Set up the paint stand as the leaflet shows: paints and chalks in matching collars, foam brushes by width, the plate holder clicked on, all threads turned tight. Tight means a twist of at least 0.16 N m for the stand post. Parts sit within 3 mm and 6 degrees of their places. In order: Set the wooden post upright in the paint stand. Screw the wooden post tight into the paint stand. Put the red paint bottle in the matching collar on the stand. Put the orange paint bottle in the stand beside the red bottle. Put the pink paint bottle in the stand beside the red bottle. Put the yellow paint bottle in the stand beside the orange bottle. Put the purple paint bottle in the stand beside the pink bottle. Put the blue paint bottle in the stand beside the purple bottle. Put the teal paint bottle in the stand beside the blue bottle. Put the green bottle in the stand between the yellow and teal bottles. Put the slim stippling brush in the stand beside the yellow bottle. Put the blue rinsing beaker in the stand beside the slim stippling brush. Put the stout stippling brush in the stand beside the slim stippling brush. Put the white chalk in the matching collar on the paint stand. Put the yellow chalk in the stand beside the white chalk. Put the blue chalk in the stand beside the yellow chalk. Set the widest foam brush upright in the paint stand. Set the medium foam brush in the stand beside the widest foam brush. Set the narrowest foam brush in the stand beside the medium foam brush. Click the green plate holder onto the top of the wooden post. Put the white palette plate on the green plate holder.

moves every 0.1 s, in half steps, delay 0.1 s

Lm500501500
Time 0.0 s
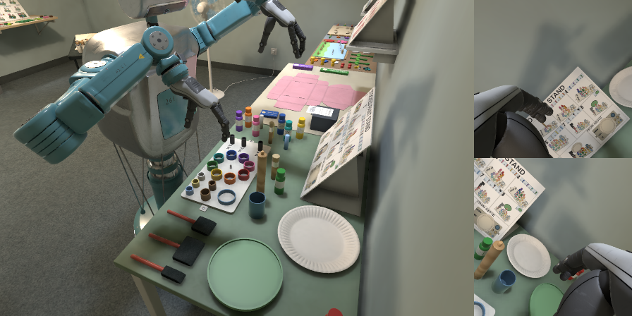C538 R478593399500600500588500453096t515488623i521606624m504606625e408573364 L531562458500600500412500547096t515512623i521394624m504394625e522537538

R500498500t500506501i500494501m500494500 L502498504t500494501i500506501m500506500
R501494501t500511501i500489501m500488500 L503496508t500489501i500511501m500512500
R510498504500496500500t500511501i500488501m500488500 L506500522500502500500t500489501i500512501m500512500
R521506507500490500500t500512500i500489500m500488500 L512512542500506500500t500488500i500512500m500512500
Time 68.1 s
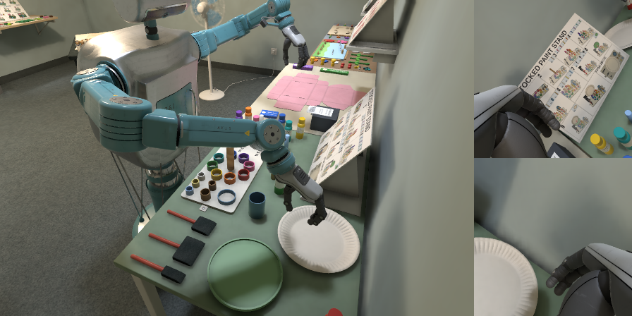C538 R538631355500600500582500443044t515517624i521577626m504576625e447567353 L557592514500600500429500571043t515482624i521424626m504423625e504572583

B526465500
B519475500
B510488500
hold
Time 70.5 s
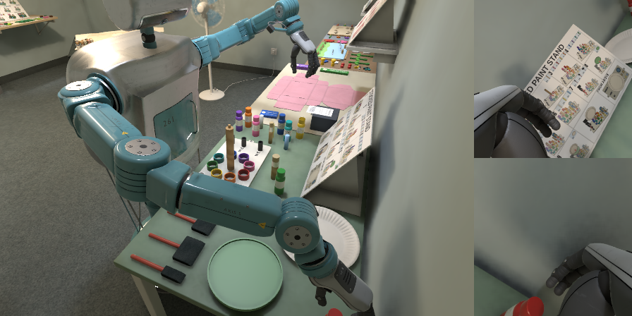C538 R544638308500600500582500443044t515517624i521577626m504576625e456579343 L560592496500600500429500571043t515482624i521424626m504423625e507572569

R500502500t500502500i500497500m500498500
R502512504t500504500i500495500m500495500
R504524507t500504500i500495500
R502532504t500504500i500494500m500495500
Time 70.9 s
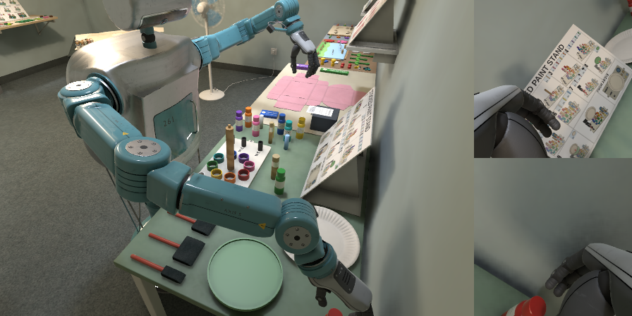C538 R545640308500600500582500443038t515520624i521573626m504573625e456580343 L560592496500600500429500571043t515482624i521424626m504423625e507572569

R500532500t500504500i500494500m500495500
R499524499i500494500m500495500
R500516500t500504500i500494500m500495500
R501508499t500504500i500494500m500495500
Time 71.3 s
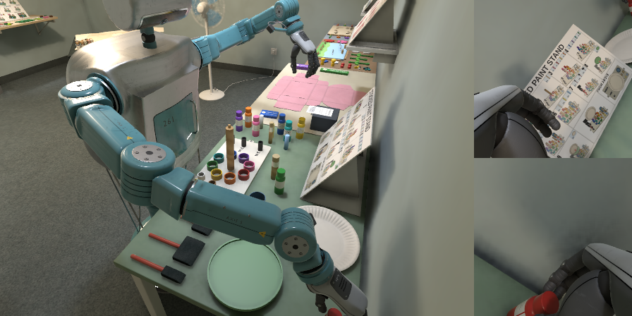C538 R545646308500600500582500443027t515524624i521565626m504566625e457584345 L560592496500600500429500571043t515482624i521424626m504423625e507572569

Rt500504500i500494500m500495500
Rt500499500i500499499m500495500
Rt500501500i500497499m500500499
R499500501t501507498i500495498m500500499
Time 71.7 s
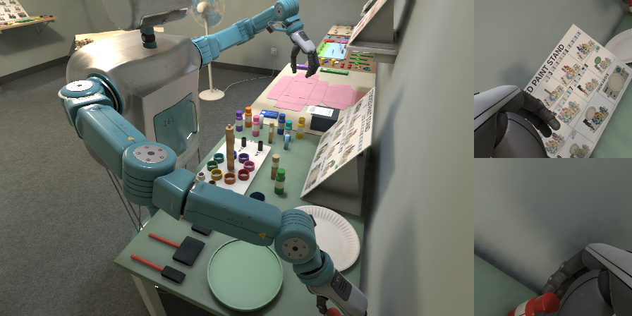C538 R545646308500600500582500443023t515524625i521563626m504562625e457584345 L560592496500600500429500571043t515482624i521424626m504423625e507572569

R500494500t501513497i500492498m500499499
R500484503t501511498
R502472516501496499500e490474487
R499462533500490500500m500497499
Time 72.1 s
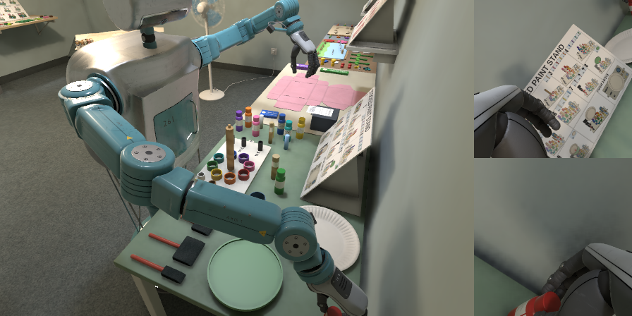C538 R545645309500600500582500443021t515526624i522562626m504563625e457583344 L560592496500600500429500571043t515482624i521424626m504423625e507572569

R497454558500486500500t501510498i499492498
R497448578500482500500t501511497
R496448588500480500500t501513497i499491497m500496499
R498448589501480501500i499490497
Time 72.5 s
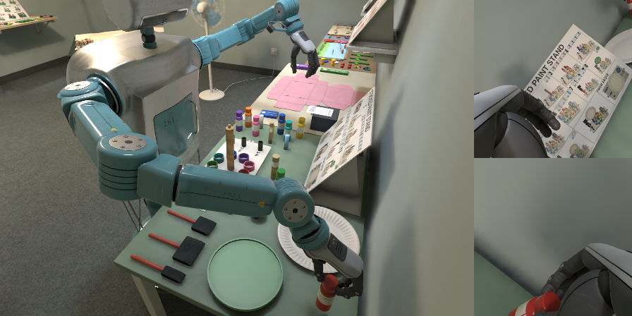C538 R544633325501600499589499454021t515527624i521562626m504563625e451573339 L560592496500600500429500571043t515482624i521424626m504423625e507572569

R498448589501478501500e491462497
R499448591501478501500e497462503
R499450591501480501500e500468506
R499450591500480500500e502472507
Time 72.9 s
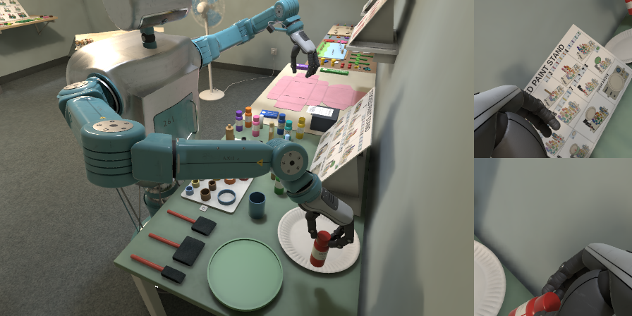C538 R544622344500600500595500469021t515527624i521562626m504562625e449565339 L560592496500600500429500571043t515482624i521424626m504423625e507572569

R498450589500478500500e504468510
R498448589503478500500
R498450589501480501500
R499448591501480501500
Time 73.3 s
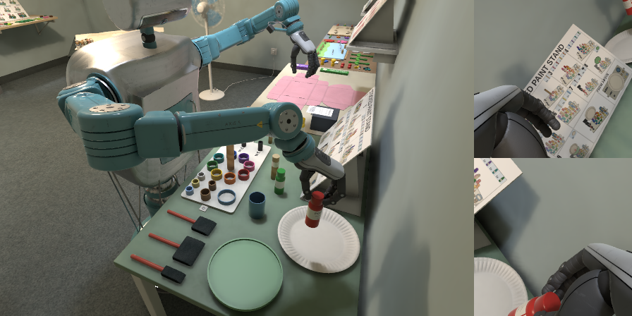C538 R544611363500600500599500484021t515527624i521562626m504562625e451559342 L560592496500600500429500571043t515482624i521424626m504423625e507572569

R498448589500480500500
R498450589500480500500
R498448589500480500500e522470529
R499450591501478501500e519470532
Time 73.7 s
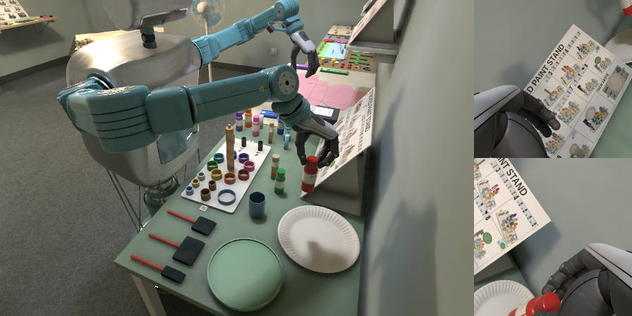C538 R544602380500600500600500497021t515527624i521562626m504562625e454555345 L560592496500600500429500571043t515482624i521424626m504423625e507572569

R499448591500478500500e521474534
R498450589500480500500e523472539
R498448589500480500500
R499450588501480501500
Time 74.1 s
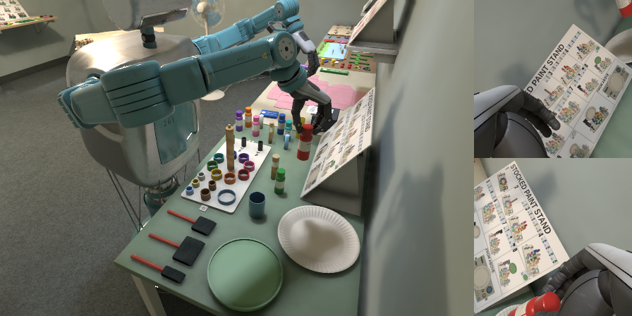C538 R543589402500600500599500514021t515527624i521562626m504562625e460547355 L560592496500600500429500571043t515482624i521424626m504423625e507572569

R499458576501482501500
R499468562501486499500
R498484540501490499500
R499498521
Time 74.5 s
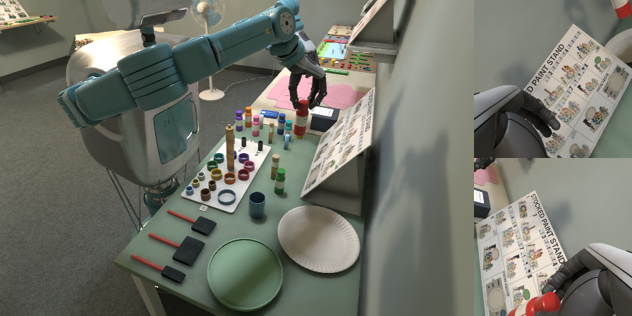C538 R543583415500600500597500525021t515527624i521562626m504562625e464545362 L560592496500600500429500571043t515482624i521424626m504423625e507572569

R500502508500498500500
hold
hold
B499500500
B492500500
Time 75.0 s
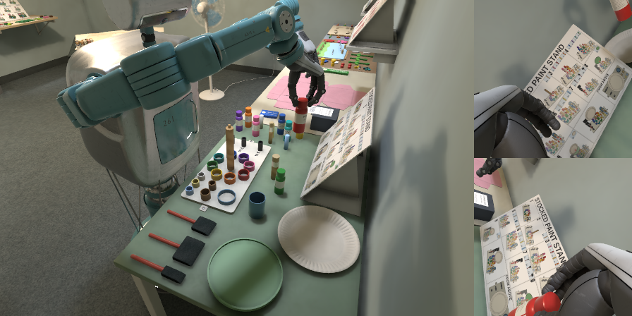C538 R543583417500600500597500526021t515527624i521562626m504562625e465545363 L560592496500600500429500571043t515482624i521424626m504423625e507572569

B478499500
B463498501
B452498501
B446498501
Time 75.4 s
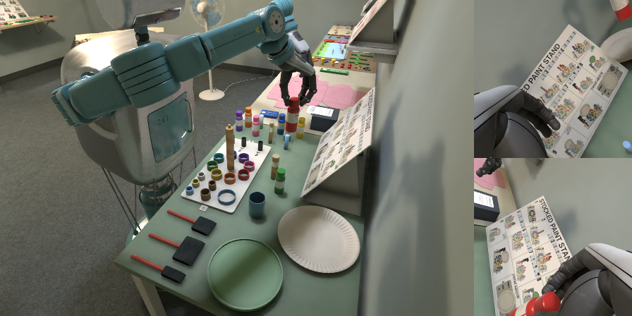C538 R535583420500600500597500526021t515527624i521562626m504562625e457545367 L552592500499600500429499571043t515482624i521424626m504423625e499572573

B444497501
B447497501
B455498501
B466498501
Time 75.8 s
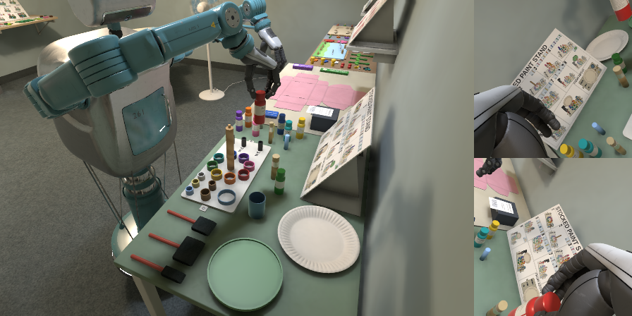C538 R510583432500600500596499526021t515527624i521562626m504562625e431545379 L527591512500600500429500570043t515482624i521424626m504423625e472572586

B481499500
hold
hold
hold
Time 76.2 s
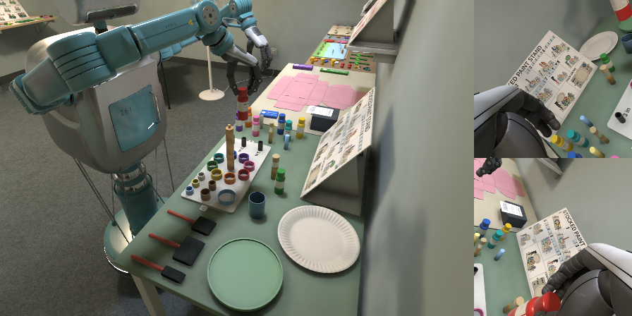C538 R504583435500600500596500526021t515527624i521562626m504562625e426545381 L521592515500600500429500570043t515482624i521424626m504423625e467572588

hold
hold
hold
hold
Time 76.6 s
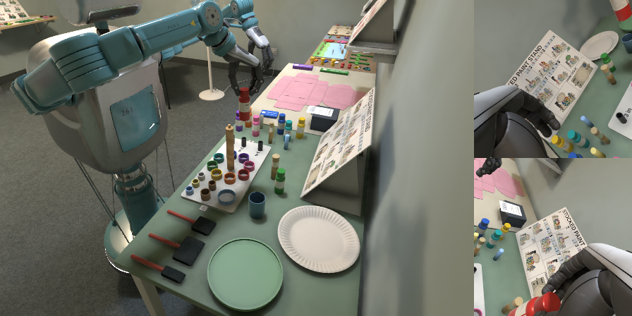C538 R505583435500600500596500526021t515527624i521562626m504562625e426545381 L521592515500600500429500570043t515482624i521424626m504423625e468572587

R499514499
R497532500
R499556499
R499572499
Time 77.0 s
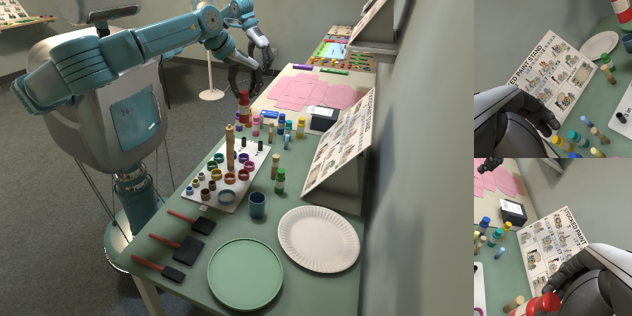C538 R504586435500600500596500526021t515527624i521562626m504562625e427547380 L521592515500600500429500570043t515482624i521424626m504423625e468572587

R499584499e505530489
R499590499
R499594499
R497596500
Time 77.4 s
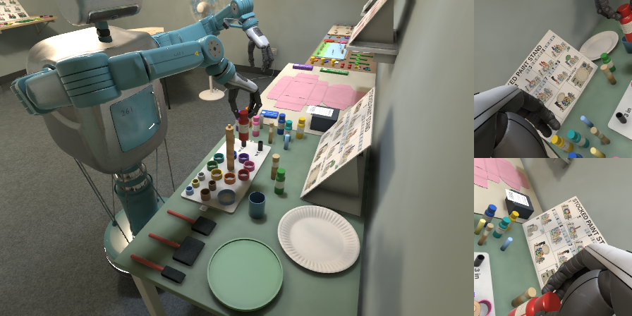C538 R504606435500600500596500526021t515527624i521562626m504562625e428556377 L521592515500600500429500570043t515482624i521424626m504423625e468572587

R497596500
R499594499e511540503
R500582500e509536503
R499566501
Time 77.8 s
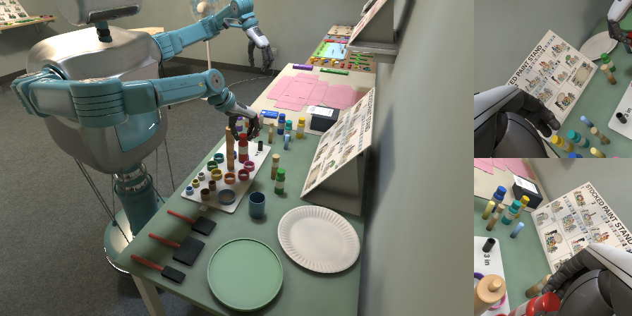C538 R504626435500600500596500526021t515527624i521562626m504562625e430565377 L521591515500600500429500570043t515482624i521424626m504423625e467572588

R497548500
R499528499
R500512500
hold
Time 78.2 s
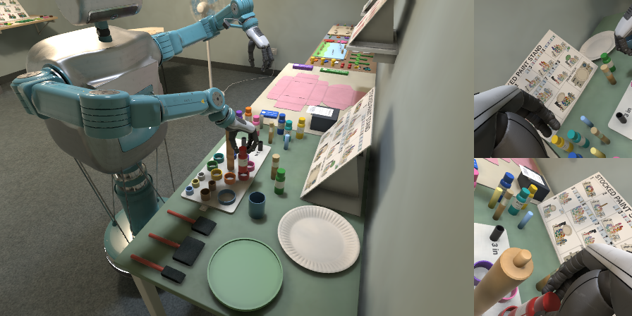C538 R503635435500600500596500526021t515527624i521562626m504562625e431570377 L521592515500600500429500570043t515482624i521424626m504423625e467572587

R500500500
hold
R500500500
R504504504499502501500
R507510507
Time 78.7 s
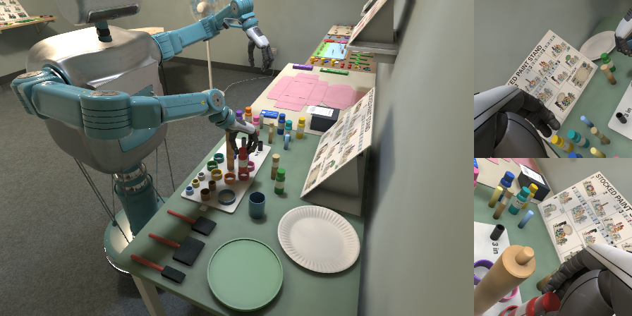C538 R503636435500600500596500526021t515527624i521562626m504562625e431570377 L521592515500600500429500570043t515482624i521424626m504423625e467572588

R506526506499500501500
R501538501
R500534500
R500520500
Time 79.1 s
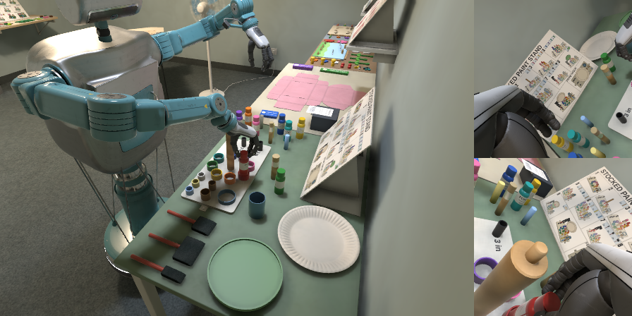C538 R505642436499600499597501526021t515527624i521562626m504562625e432574379 L521592515500600500429500570043t515482624i521424626m504423625e467572587

R500508500
hold
hold
Rt500507498i500495498m500498499 L500498500
R500498500t501500500i500499500m500499500 L499496501
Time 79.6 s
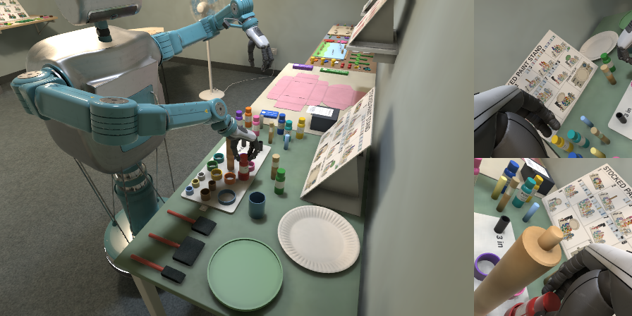C538 R505643436499600499597501526021t515526624i521562626m504562625e433575379 L521592515500600500429500570043t515482624i521424626m504423625e467572587

R500492500t500499500i500501500m500501500 L499506504500502500500
R500482500t500499500i500502500m500502500e500482500 L496520507
R497464497t500499500i500502500m500503500 L492534511500504500500
R491450489500502500500t500498500i500503500m500503500 L489542514500506500500
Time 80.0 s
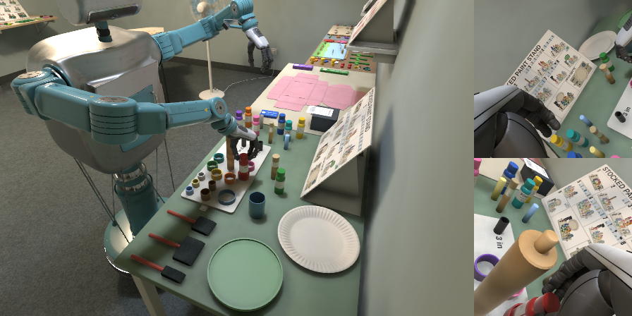C538 R505642436499600499597501526024t515524624i521563626m504564625e432573379 L521593516500600500429500571043t515482624i521424626m504423625e466572588

R475444462500506500500t500493500i500511500m500509500 L490546516500506500500
R458446437500508500500t500494500m500509500 L492546514500504500500
R447450422500510500500t500497500e439460436 L490546513500504500500
R443454421501510501500 L490546513500506500500
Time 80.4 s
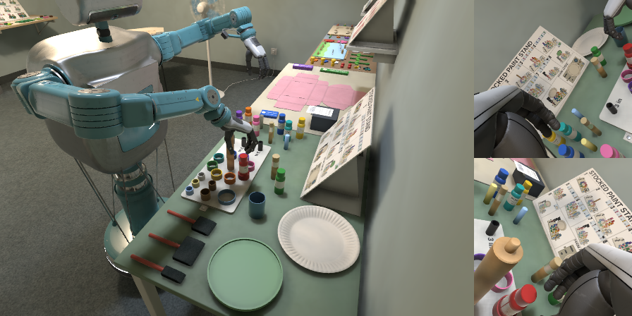C538 R499631428500600499597500522038t515519624i521572626m504572625e426566371 L519603519500600500432500574043t515482624i521424626m504423625e461574592

R442456419500510503500 L490546516500506500500
R443460418500510503500 L490546516500504500500
R443460418500510503500m501500500 L490548513500504500500
R443458418500510500500e411478454 L492546514500506500500
